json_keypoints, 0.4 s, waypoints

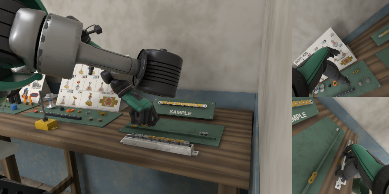R 451 -256 45, 1 0 -100, 0 -100 0, 12, tips 17 27 107, 17 66 108, 7 43 67, -10 40 59, -21 40 54. L 590 24 223, 0 0 -100, -100 0 0, 96, tips 15 12 123, 21 -106 124, 4 -106 125, -13 -107 122, -28 -104 102. Base. Camera -210 -598 370, 86 43 -28, 43 -90 -6
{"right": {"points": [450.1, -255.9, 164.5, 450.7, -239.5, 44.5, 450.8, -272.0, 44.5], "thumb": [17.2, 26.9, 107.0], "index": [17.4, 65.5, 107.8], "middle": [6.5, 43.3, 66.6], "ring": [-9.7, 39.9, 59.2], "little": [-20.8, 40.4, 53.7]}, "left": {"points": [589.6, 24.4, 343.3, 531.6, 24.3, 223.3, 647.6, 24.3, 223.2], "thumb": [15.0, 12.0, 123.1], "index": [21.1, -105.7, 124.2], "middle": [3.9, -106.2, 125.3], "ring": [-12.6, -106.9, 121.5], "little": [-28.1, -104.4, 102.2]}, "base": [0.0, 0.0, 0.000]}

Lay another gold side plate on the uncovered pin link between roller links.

{"right": {"points": [400.7, -272.0, 162.2, 400.5, -261.8, 42.2, 399.6, -281.8, 42.2], "thumb": [17.3, 30.8, 104.9], "index": [17.9, 60.8, 105.9], "middle": [6.4, 43.8, 64.4], "ring": [-9.8, 40.7, 58.1], "little": [-21.4, 41.7, 51.9]}, "left": {"points": [589.4, 24.3, 343.0, 531.3, 24.3, 223.0, 647.3, 24.4, 222.9]}, "base": [-0.1, 0.0, 0.000]}
